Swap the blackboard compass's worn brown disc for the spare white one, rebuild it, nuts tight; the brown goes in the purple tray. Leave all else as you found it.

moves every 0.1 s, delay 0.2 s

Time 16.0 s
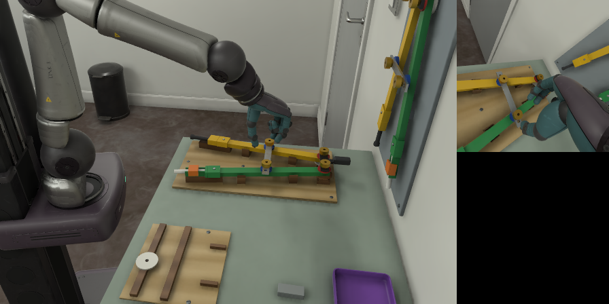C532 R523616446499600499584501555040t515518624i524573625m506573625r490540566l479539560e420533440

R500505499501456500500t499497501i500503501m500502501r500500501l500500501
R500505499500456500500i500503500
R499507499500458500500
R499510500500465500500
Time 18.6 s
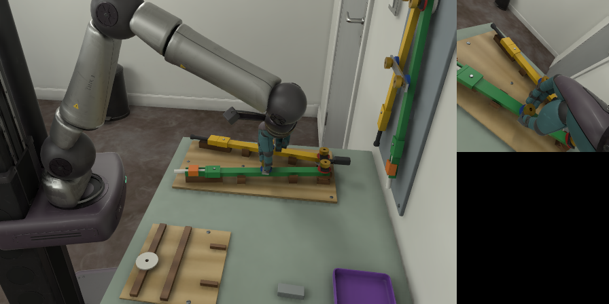C532 R524631446500600500497500600019t515529624i523563626m506562626r490540566l478539560e451543438

R499499499500507500500t501515497i499494498m500492498r500500497l501500497
R499500499500520500500t501515496i499493498m500492497
R498500499500532500500i499492498r500500497l501500497e475489508
R497500500500540500500t502514496m499491497r500500497l501500498
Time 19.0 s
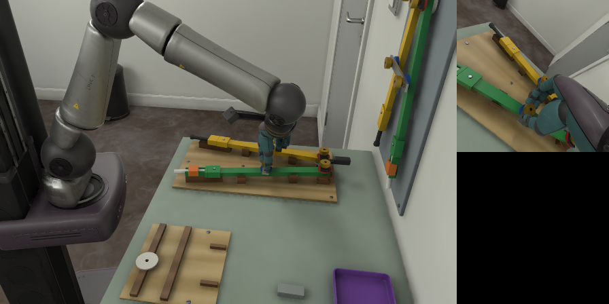C532 R524631446500600500502500600016t515531624i524562626m506562626r490540564l479539558e451543438

R498499500500543500500m499491496l501500498
R498499500500544500500t504516495m499489496r500500497l500500498
R499499501500544500500t505518494i498493497m500488495l500500498
R499499502499544499500t505516495i498494498m500489496r500501497l500500498
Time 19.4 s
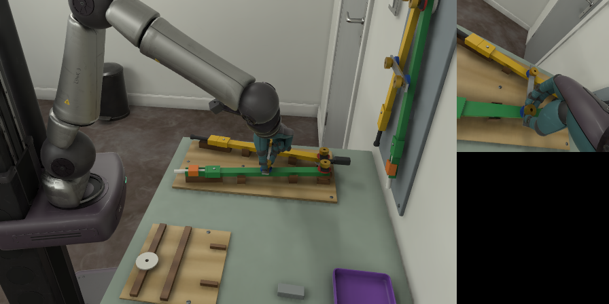C532 R523631446499600500552500586015t513531624i524560625m506562626r490540561l479539555e438537441

R500499502499543499500t505518494i498493497m500488495l500501498
R499499501500541499500t506519494r500501498
R499499501500533499500r500501498l500501499
R499499500500520499500i499494498l500501499
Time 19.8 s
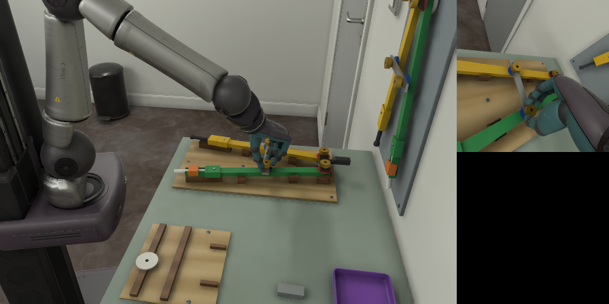C532 R523631446500600500584501554015t513531624i523559625m507562626r490541558l479540552e429535442

Rm499487494r499501499
hold
Rt507520493r499501499l500501499
hold
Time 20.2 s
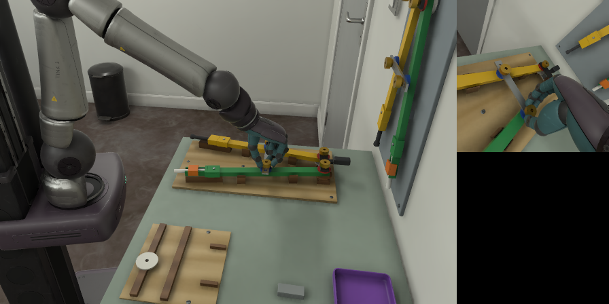C532 R523631447500600500594500534015t513531624i524559625m507563626r490542556l478541551e423534442

Rt506515496i499496499m499490496
Rt502505499i500499500m499496499l500499500
Rt500499500i500501500m500501500r500499501l500499501
Rt500497500i500503500m500503500
Rt500495500i500505500m500505500
hold
Rt501498500i500504500m500503500r500500502l501500501
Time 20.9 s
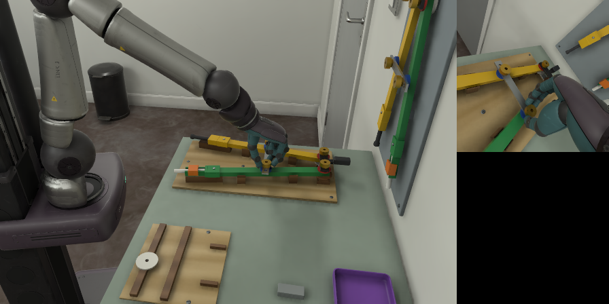C532 R523631447500600500594500534021t512528624i524562625m507566626r490541557l478541551e423534442

Rt502500500i500503500m500501499r501498503l501500503
R500499500t502496500i500507500m500504499r500499506l501499503
R499492500500501500500m499504499r500499504l501497504
R500485502500503501500t501496500r500499503l501498503
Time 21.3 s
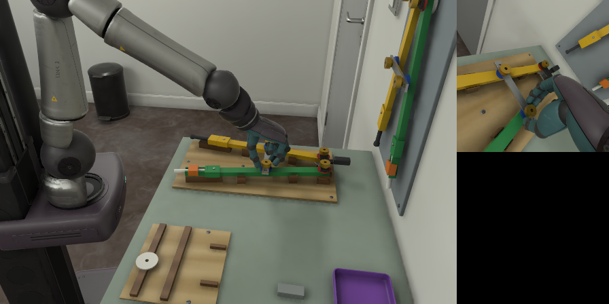C532 R523631447500600500594500534027t514526624i524566625m507569626r490540559l478541553e423534442

R501482510500511501500r500500502l501499503
R503484520500519500500i500501500r500500502e488499508
R504488527500525500500l500500502e490500514
R505492531500529499500r500500502e495501521
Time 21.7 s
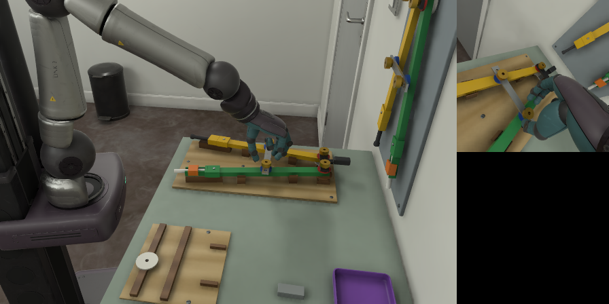C532 R524627450499600500597501523036t515522624i524572625m506573625r490540564l479539558e420534443

R506496531500530499500
R507498534500533499500r500501501l500501501
R507499538500537499500
R506500535500534499500
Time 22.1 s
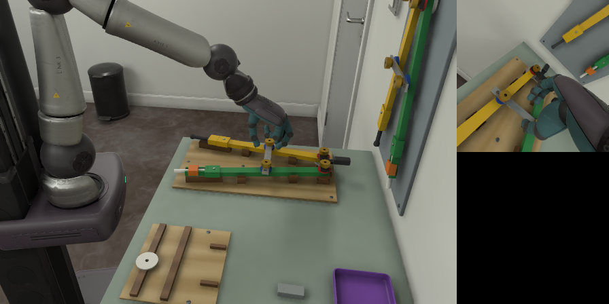C532 R525625459499600500600501494036t515522624i524572625m506573625r490540566l479538559e419534448

R504502527500526499500
R502502514500516499500
hold
R500500501
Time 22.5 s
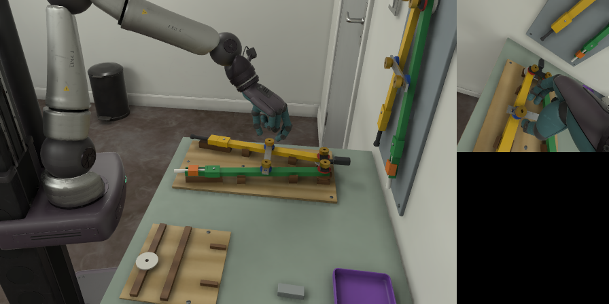C532 R527626470500600500590500457036t515522624i524572625m506573625r490540566l479539560e421538467

hold
hold
hold
R499505499
R499511499t500504500i500496500m500496500
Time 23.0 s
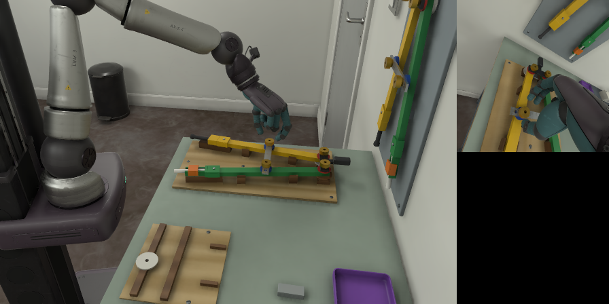C532 R527626471500600500589500455036t515522624i524572625m506573625r490540566l479539560e421539468

R499515499
R499514499t500504500i500496500m500496500
R499509498t500504500i500496500m500496500
R499504498i500496500m500496500
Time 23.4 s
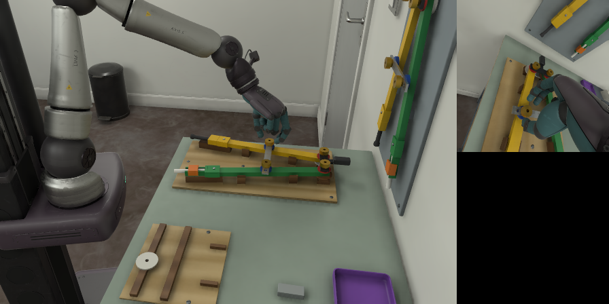C532 R527629471500600500589500455031t515524624i524569625m506570625r490540566l479539560e422540469

Rt500503500i500496500m500496500
Rt500503500i500496500m500496500
Rt500504500i500496500m500496500
Ri500496500m500496500
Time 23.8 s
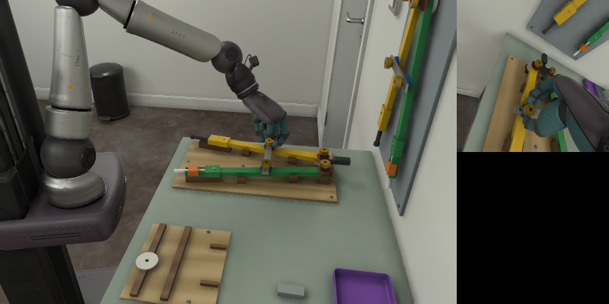C532 R527631471500600500589500455022t515528624i524565625m506565625r490540566l479539560e422540470

Rt500501500i499500500m500499500
Rt501508498i499497499m500497498r500500499l500500499
R499500500500507500500t501515495i499494498m500494497r500500497l500500497
R499500501500520500500t502519493i499491497m500491496l501500497
R499500501500532500500r500500497
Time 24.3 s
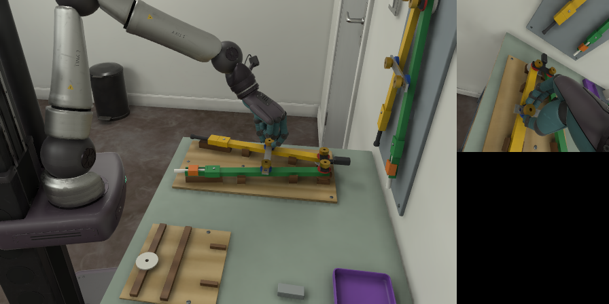C532 R527631471500600500589500454017t515531624i524562625m506563625r490540565l478539558e422540471

R500500501500539500500t502518494i498491497m499490496r500500497l501501498
R500500501500542500500t503517495l500500498
R501500501500543500500r500500497l500500498
R501500500500544500500t505517495r500500497l500500498
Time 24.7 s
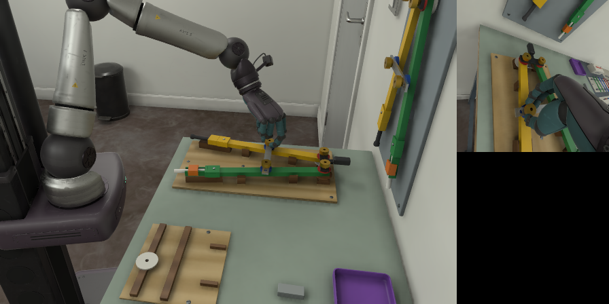C532 R527631471500600500567500426015t513532623i524561625m506563625r490540562l479540556e424545481

R501500499501544500500
R501500498501543500500t507517494m500489496r500501497l500501498
R501499498500542500500
R501499498500534501500
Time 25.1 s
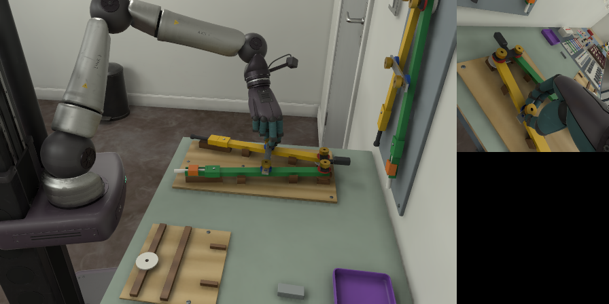C532 R528631471500600500522500402014t512533624i524561625m505563625r490540559l479540553e432556493

R500499498500521501500r500501499l500501499
hold
hold
Rt509517494r499501499
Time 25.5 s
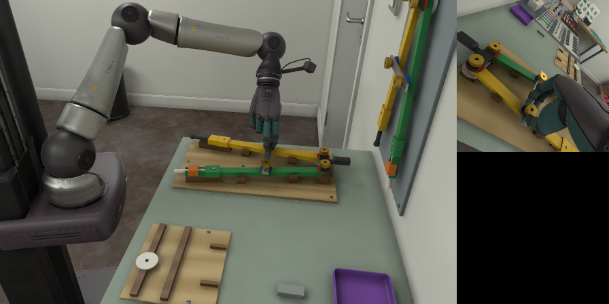C532 R528631471500600499486499401014t512533623i524560625m505563625r490542557l478541551e442564497

hold
hold
hold
R500499498
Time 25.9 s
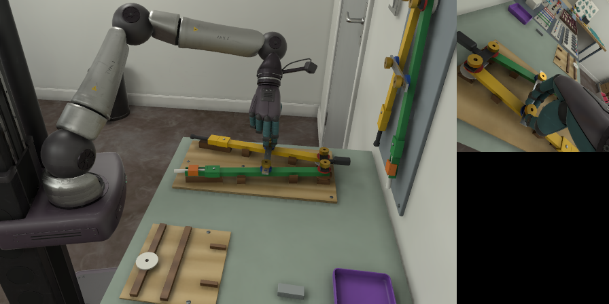C532 R528631471499600500486500401014t512532623i524560625m505563625r490542556l478542551e442564497

Rt510518494r500501500
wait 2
Rt504509498i499496499m500494498
Rt499500500i500499500m500499500r500499500
Rt499498500i500502500m500502500
Rt500497500i500505500m500504500
Rt501496500i500507500m500506500r500499502l500499501
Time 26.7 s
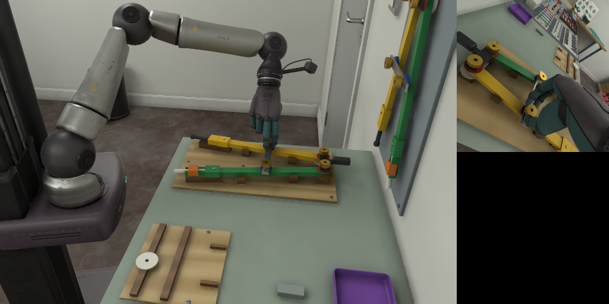C532 R528631471499600500486500401016t512531624i524560625m505563625r490543556l478542551e442564497

Rt503495500i500507501r500500504l500498504
Rt502497501m501502500r500499503l500499503
Rt502499500r500499506l501499505
R500495499t501496500i500504500m501503500l501499504e500502502
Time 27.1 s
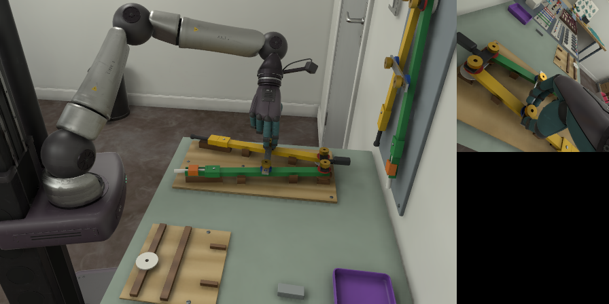C532 R528631471499600500485500401028t514525624i524567625m505569626r490542559l478540554e443564497

R501488499r500499504l501499504
R509483496m500503500r500500502
R522482491500499499500t500499500r500500502
R539486485500498500500l500500501
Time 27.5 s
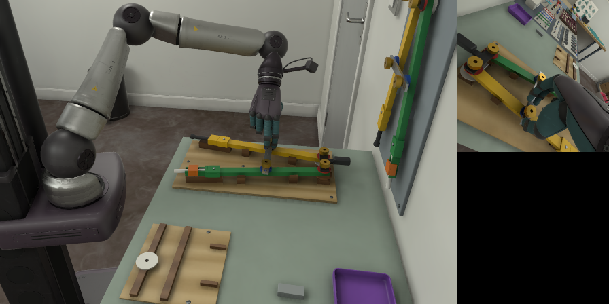C532 R528630471499600500485500401034t515522624i524571625m507571626r490540564l479539558e443564497

R554492480500496500500
R561497477501496500500
R561499477501496499500
R550501480501497499500
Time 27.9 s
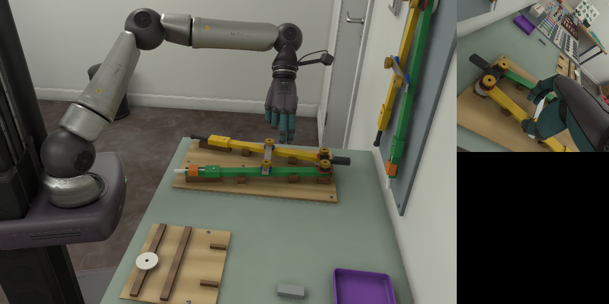C532 R543625466499600499488499401036t515521624i524572625m506572625r490540566l478539560e458570492

R535502485500497499500
R520502491
R509501496
hold
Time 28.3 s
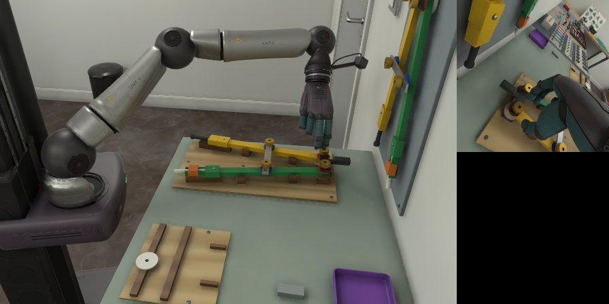C532 R558625461499600500491500400036t515521624i524572625m506572625r490540566l478539560e470576485

hold
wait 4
R499499500
hold
hold
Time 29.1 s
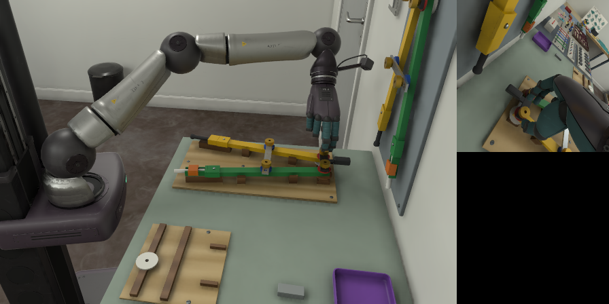C532 R561626460500600500492500400036t515521624i524572625m506572625r490540566l478539560e472578484

R499505499
R499510499t500505500i500495500m500495500
R499514499
R499513500i500495500m500495500
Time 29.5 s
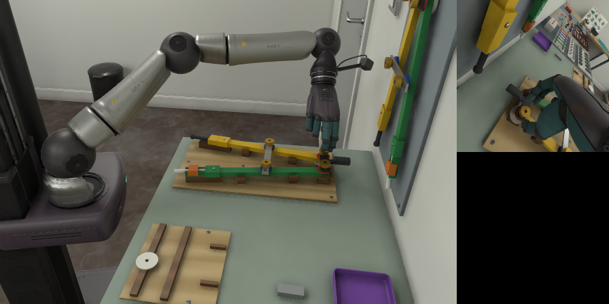C532 R561627460500600500492500400036t515521624i524572625m506572625r490540566l478539560e472578484

R498509499t500504500i500494500m500494500
Ri500495500m500494500
Rt500504500i500494500m500494500
Rt500504500i500499500m500497500
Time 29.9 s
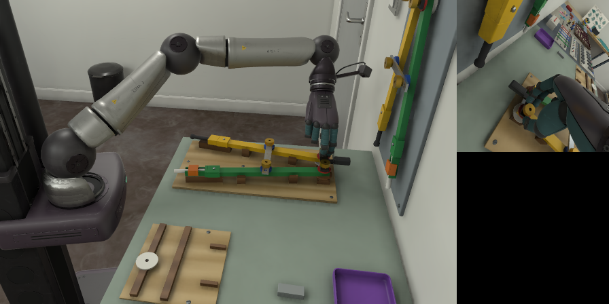C532 R561631461500600500492500400023t515527624i524565626m506565626r490540566l478539560e471579485

Rt500504500m500500499
Rt500504499i499496499m500497498
Rt501510497i499491498m499493497r500500498l501501498
Rt502517494i498488496m499489496r500500497
R499500500500490500500t502517494l501500497
R498501501500472500500t502518494r500500497l501500497
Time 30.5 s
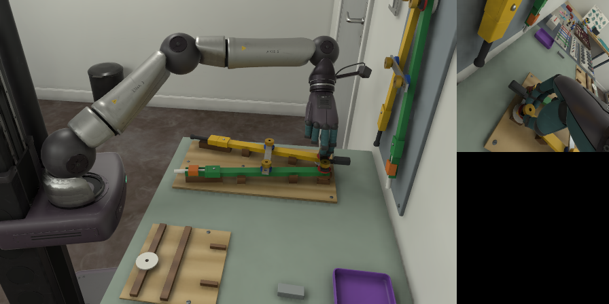C532 R561631460500600500492500400017t515530624i524562626m506562625r490540565l479539559e471579485

R497500501501454500500t503517495i498490497r500500497
R497499501501442500500t502516495m500492497r500500497l500500498
R498498501500436500500r500500497l500500498
R499496501500434499500t499515495i498488496l500500498
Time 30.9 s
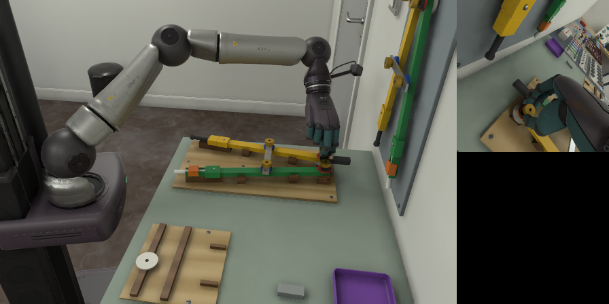C532 R561631460500600501526501403015t516531624i524562626m506560625r490540561l479540555e460568487

R500495500500436499500r500501497l500501498
R500495500500441499500
R500495499500447499500
R500495499500451498500r499501499l500501498
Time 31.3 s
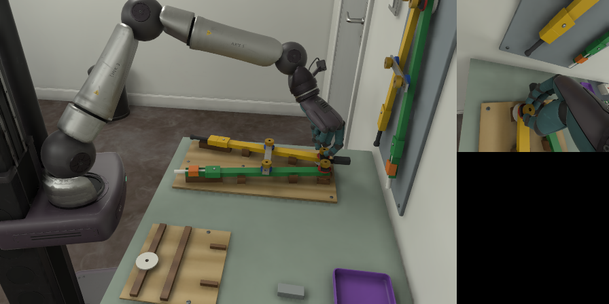C532 R561631460498600501585502447015t516531624i524562626m506560625r490541558l479540553e451551473

R500495499501454498500
R500495499501455499500e508492440
R500496498501454499500m500493497r500502499e512499442
R500496498501450499500e517505444
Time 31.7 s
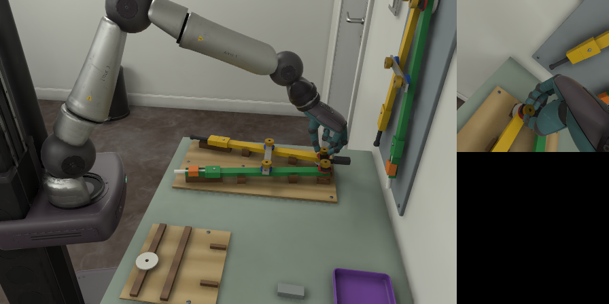C532 R561631460499600500600501496015t515531624i524562626m506560625r490542557l478541551e452545457

R499498497501446499500
R498499496501441499500
R498501496501437499500
R498501496501434500500
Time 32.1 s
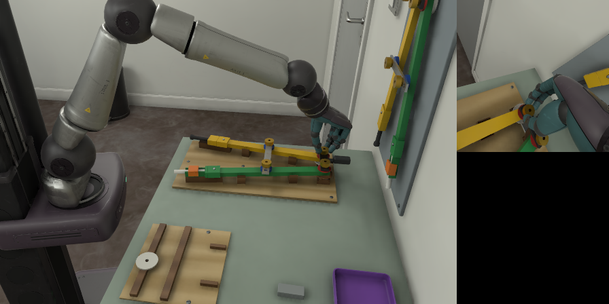C532 R561631460499600499586501551015t515530624i524561625m506560625r490543556l478541551e457546438

R498502497501435500500t500508498i499495499m500497499
R498502498501437500500t500499500i500499500m500499500
R498501497500461501500t500498500i500502500m500502500
R498500497500499501500t500496500i500504500m500504500
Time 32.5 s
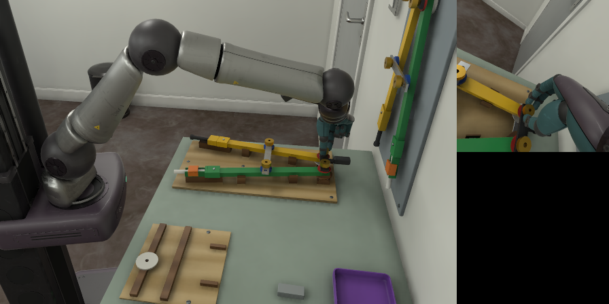C532 R561631460500600500528500596016t515530624i524562626m506560625r490543556l478541551e471558425

R497499497499535501500t500492500i500509499m500511499r500499502l500499501
R497498497500557501500t500494500i500508499m500511499r500500504l501498505
R499497499500566501500i500505499m500507499r500499504
R500497500500569501500i500501500m500502500r500497504l500499503
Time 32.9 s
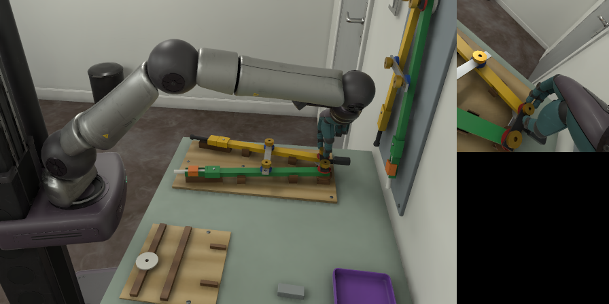C532 R561631459500600500520500598029t515524624i524569626m506568625r490543557l478541551e471558425

R500496502500567500500r500497504l500500502e460468550
R500497502499563499500m500499501r500499504
R500497502499558499500i500499500r500501503l501500502
R500497501499554499500r500500502
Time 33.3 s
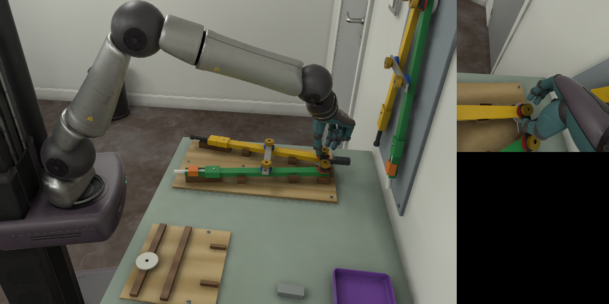C532 R561630460498600500578501563035t515522624i524572625m506572625r490540562l478539555e459548433

R499497501500552499500r500500502l500500502
R499497501499551499500l500500502
R498499501499554499500
R498501502498559499500
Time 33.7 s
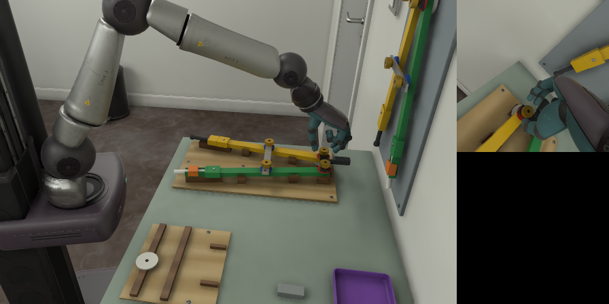C532 R561630460499600501600501502034t515522624i524571625m506572625r490540565l479539558e452545454

R498502502498564499500
R497503501498568500500
R498502499498568500500t500504500i500495500m500495500
R500501498498565500500
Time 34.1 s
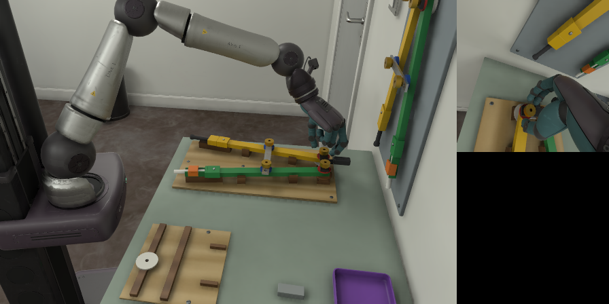C532 R561630461499600502579502439034t515522624i524571625m506571625r490540566l478539559e452554477

R501500498498551500500i500495500m500495500
R500500499499531500500t500503501i500495500m500495500
Ri500495500m500495500
R498499500500504501500t500504500i500495500m500494500
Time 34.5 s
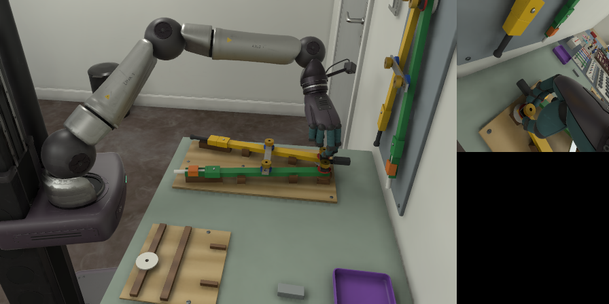C532 R561631460500600500512500401025t515526624i524566625m506566625r490540566l478539559e467574486

Rt500506500m500500499
Ri499500500m500501499
Rt500501500i499498500m500497499
R499499499500497500500t500506498i499494498m500492498r500500499
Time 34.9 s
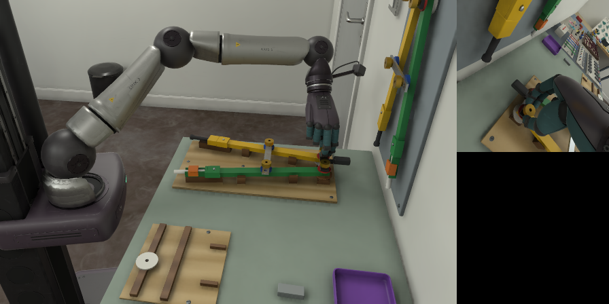C532 R561631460500600500505500400018t515529625i524562626m506563626r490540566l478539559e468575486

R498500499500482500500t501512496i499490497m500489497r500500497l501500497
R497501501500464499500t501516494i498489496m500490496
R497499502501449499500t501514495i499492497m500493497r500500497e458458500
R498498501500441500500t500515495m499492497r500500497l501500498
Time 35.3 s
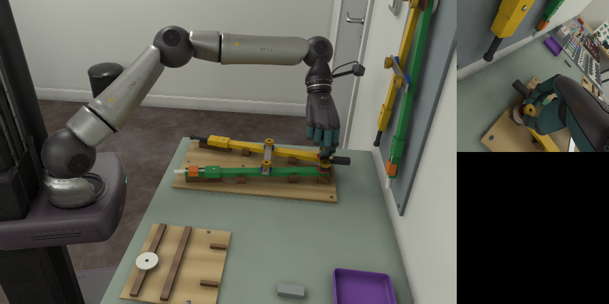C532 R561631460499600500516500401015t516531624i524561625m506561625r490540564l479539558e463571487

R499496500500438500500i498490497l501500498
R500495500500438499500r500500497l500500498
R500495499500443499500r500500497l500500498
R500495498500448499500
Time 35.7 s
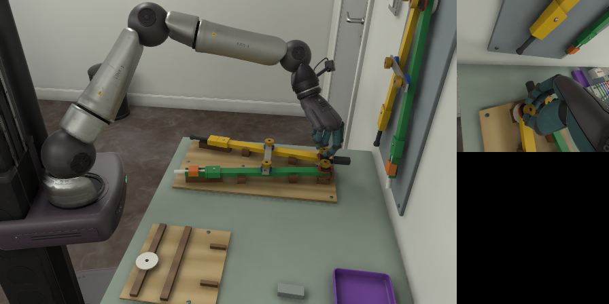C532 R561631461499600500568501426015t516532624i525561625m506561625r490540561l479539555e454559483

R500495498501452499500t500515495r500501497l500501498
R500495498501455499500
R500495498501456498500
R500496498501456498500
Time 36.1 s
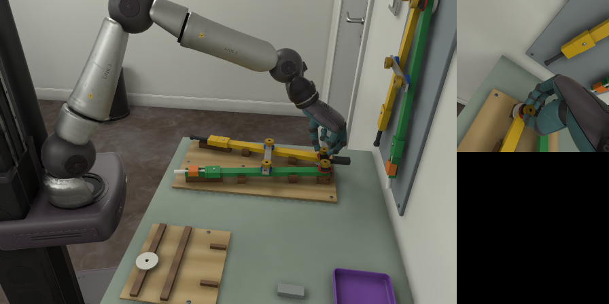C532 R561631460498600500599502488015t516531624i524561625m505561625r490541558l479540552e452546458

R500496497501453499500t499516495i499492497r499501499l500501499
R500497496501449499500
R499498496501444499500
R498499496502440500500r500502499
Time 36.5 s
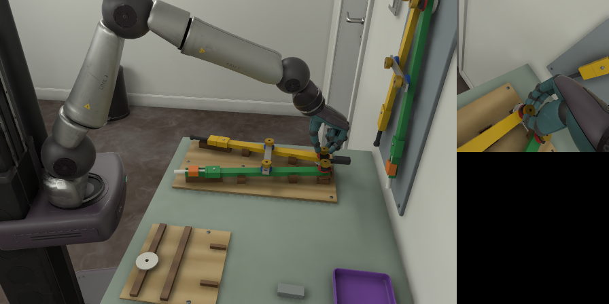C532 R561631460499600499594501534015t516531624i524561625m505561625r490541557l479541552e455545443

R498500496502438500500
R499501496502437500500t499512496i498494498m500494497r500501500e547545475
R499501497501439500500t500504499i499498499m500498499r500499500
R499501498501448501500t500499500i500501500m500501500
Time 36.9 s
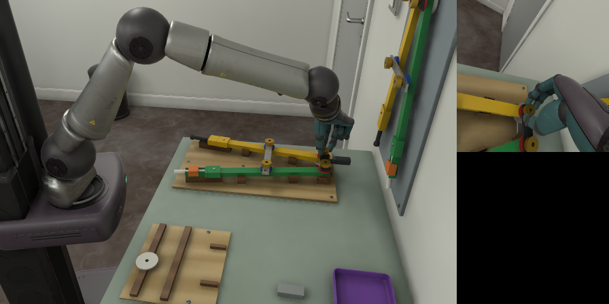C532 R561631460500600499552501586014t516531624i525561625m505561625r490543556l478541551e465553427

R498500497500481501500t500496500i500502500m500503500r500499500
R498499497500518501500t499495500i500504500m500505500
R497497497500548501500t499491500i500509500m500511500r500500503l500500503
R498496498500563500500t499494500i499509499m501510499r500499503l500499503
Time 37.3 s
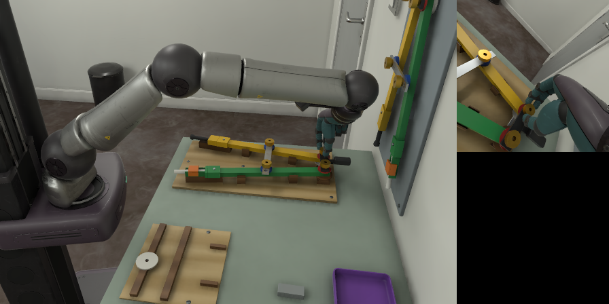C532 R561631460500600500499500600020t516529624i525564625m505563626r490542556l478541551e477564424

R500496499500568500500i499506500m501505500r500499507l501498506
R501495501500569500500i499501500m501500500l500499504
R501495502500565499500l500500503
R500496503500560499500r500500502l500500502
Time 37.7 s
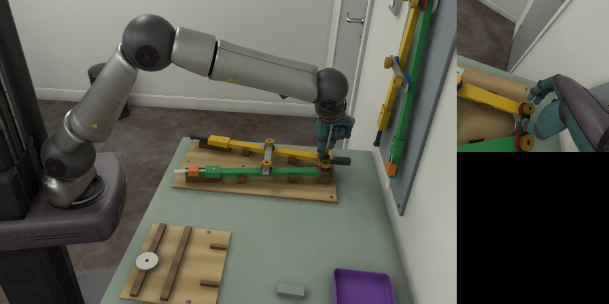C532 R561630459499600499556501583036t515522624i524573625m506573625r490541560l478540554e465552428

R500497502500555499500r500500502
R500497501500552499500
R500497501499551499500r500500502l501500501e489509571
R499498502499552499500
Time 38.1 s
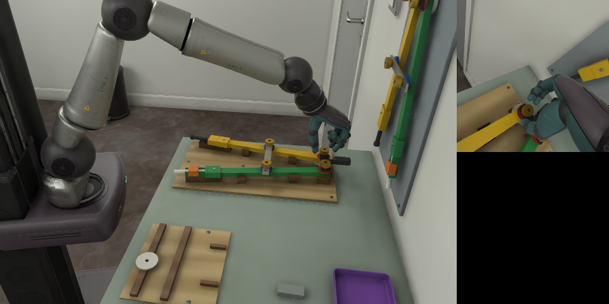C532 R561630460498600500597502524035t515522624i523572625m507572625r490541564l478540558e454544445

R498500503499557499500
R497501503498562499500
R498502502498566500500
R498503500498568500500t500504500i500496500m499495500
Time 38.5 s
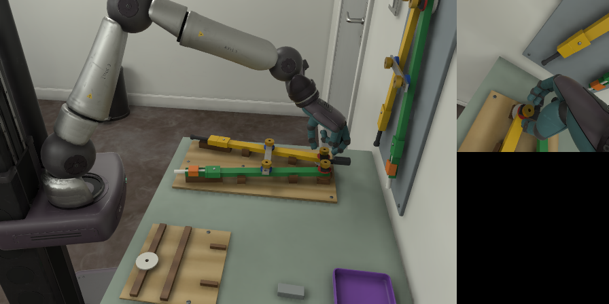C532 R561630460499600502589502455035t515522624i523572625m507572625r490541566l479539559e451552474

R500502500498566500500
R501501499498560500500i500496500m500495500
R500500499499541501500t500503500i500496500m500495500
Rt500503500i500496500m500495500
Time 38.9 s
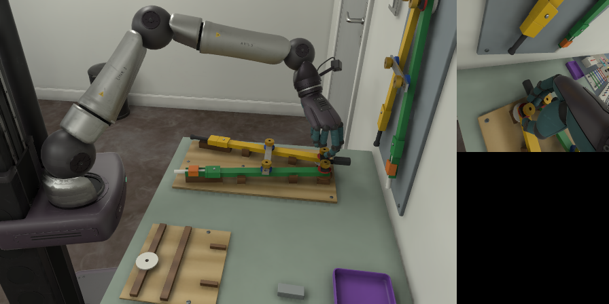C532 R560631460500600501540501408029t515525624i523569625m506568625r490541566l479539559e459565486

R498499500500507501500t500503500i500495500m500495500
Rt500503500i500495500m500497500
R499500500t500503500i500495500m500500499
Rt500504500i500501500
